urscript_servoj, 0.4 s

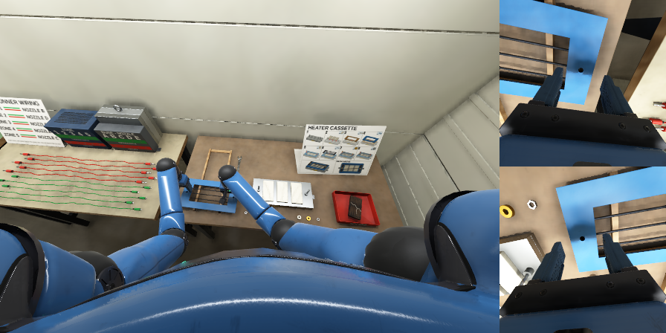R joints -37 17 77 0 -94 48, 445 62 70, 0 -1 -100, 19 98 -1, 63. L joints 14 12 83 0 -96 -25, 499 323 69, 0 0 -100, 19 98 0, 62. Torso joints 841. Base. Camera 100 -4 893, 53 -4 -85, -7 -100 0
servoj([-0.6525, 0.2917, 1.3486, -0.0038, -1.6450, 0.8390]) # right
rq_move(85) # right
servoj([0.2492, 0.2128, 1.4573, -0.0006, -1.6698, -0.4368]) # left
rq_move(87) # left
set_torso([0.841])
set_base([0.000, 0.000, 0.0000])

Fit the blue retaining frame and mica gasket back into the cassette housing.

servoj([-0.6501, 0.2886, 1.3457, -0.0005, -1.6326, 0.8365]) # right
servoj([0.2496, 0.2127, 1.4542, 0.0000, -1.6653, -0.4370]) # left
set_base([0.000, 0.000, 0.0001])
